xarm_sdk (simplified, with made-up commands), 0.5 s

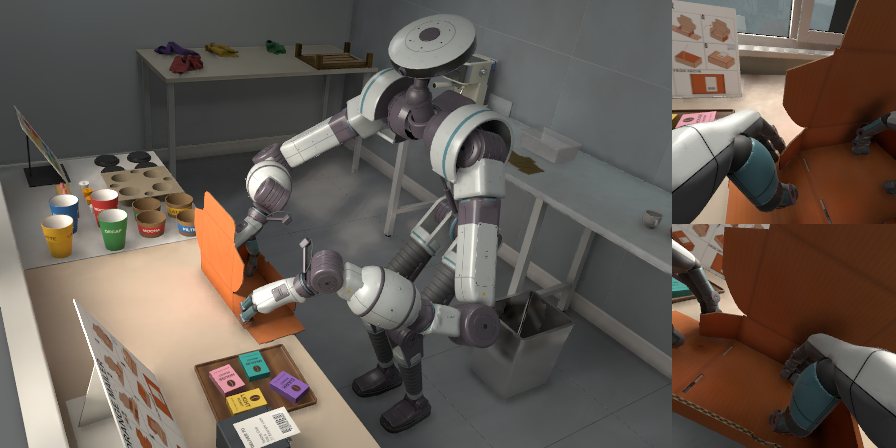R 681 -39 774, 3 11 -99, 100 0 3, 55, tips 21 21 153, 29 97 155, 6 96 154. L 700 154 789, -5 -57 -82, -100 -4 9, 49, tips 21 -24 153, 30 -93 155, 6 -92 155. Base. Camera 1297 1309 1784, -50 -72 -48, -85 52 11
right.set_servo_cartesian([680.6, -38.7, 773.9, 178.3, -6.1, 90.4])
right.set_gripper_position(394)
right.move_thumb(21.0, 20.6, 153.1)
right.move_index(29.4, 96.6, 154.6)
right.move_middle(6.0, 95.5, 154.4)
left.set_servo_cartesian([700.3, 154.4, 788.8, 173.6, -34.6, -84.3])
left.set_gripper_position(347)
left.move_thumb(20.8, -23.5, 153.2)
left.move_index(30.0, -92.9, 154.5)
left.move_middle(5.6, -92.3, 154.6)
base.move(0.0, 0.0, 0.0)

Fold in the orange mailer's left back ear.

right.set_servo_cartesian([680.9, -39.1, 753.3, 177.2, -6.4, 90.4])
right.set_gripper_position(450)
right.move_thumb(24.1, 14.6, 154.1)
right.move_middle(6.0, 98.9, 155.4)
left.set_servo_cartesian([691.7, 76.0, 777.8, 195.0, -33.9, -96.8])
left.set_gripper_position(345)
left.move_thumb(20.9, -23.3, 153.2)
left.move_index(29.9, -91.4, 154.5)
left.move_middle(5.7, -92.1, 154.7)
base.move(0.0, -0.1, 0.0)
